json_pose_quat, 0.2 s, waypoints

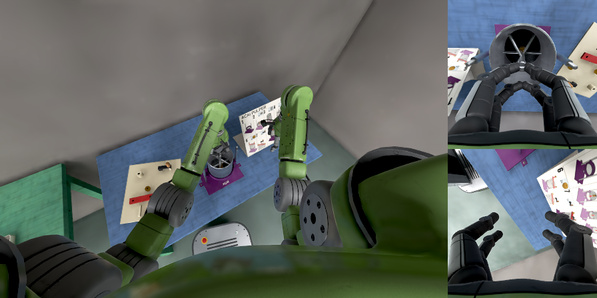R 446 -330 298, 0 0 -100, 97 -22 0, 76, tips 18 -46 146, 18 46 146, -18 46 146, -18 -46 147. L 468 -65 269, 0 0 -100, -29 96 0, 2, tips 18 8 146, 18 -10 147, -18 -5 145, -18 5 145. Base. Camera 99 -16 911, 50 -11 -86, -21 -98 0
{"right": {"position": [0.446, -0.330, 0.298], "rotation": [0.000, -0.782, -0.623, 0.000], "gripper": 0.076, "thumb": [0.018, -0.046, 0.146], "index": [0.018, 0.046, 0.146], "middle": [-0.018, 0.046, 0.146], "ring": [-0.018, -0.046, 0.147]}, "left": {"position": [0.468, -0.065, 0.269], "rotation": [0.001, -0.149, 0.989, -0.001], "gripper": 0.002, "thumb": [0.018, 0.008, 0.146], "index": [0.018, -0.010, 0.147], "middle": [-0.018, -0.005, 0.145], "ring": [-0.018, 0.005, 0.145]}, "base": [0.000, 0.000, 0.000]}

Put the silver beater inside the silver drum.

{"right": {"rotation": [0.000, -0.782, -0.623, 0.001], "thumb": [0.018, -0.047, 0.146]}, "left": {"rotation": [0.000, -0.149, 0.989, -0.001], "gripper": 0.005, "thumb": [0.019, 0.010, 0.146], "index": [0.018, -0.012, 0.146], "middle": [-0.018, -0.006, 0.145], "ring": [-0.018, 0.007, 0.145]}}
